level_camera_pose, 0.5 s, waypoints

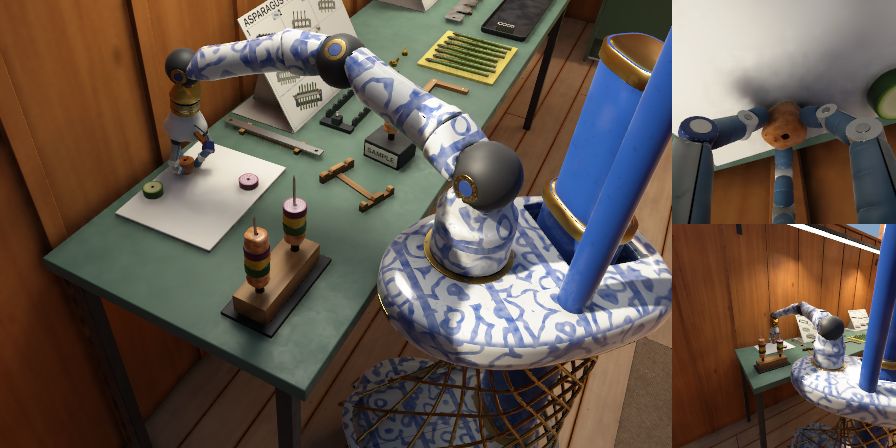R -311 842 1111, -13 99 8, -97 -12 -19, 33, tips 0 -24 146, 21 12 146, -22 13 146. Base. Camera 1676, 2 68 74, 100 -3 0
R422711528487599508403488481033t500500500i500500500m500500500 B500500500

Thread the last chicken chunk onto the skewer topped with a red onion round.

R422706528487599508403488481018t500508497i489493495m512493495
